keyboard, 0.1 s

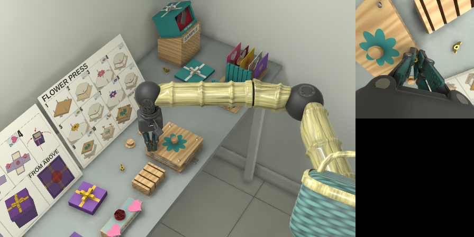R -93 1279 1119, 0 100 0, -99 0 -15, 8. Base. Camera 2143, 0 72 69, 100 0 0

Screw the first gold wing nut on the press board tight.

> e10 x8
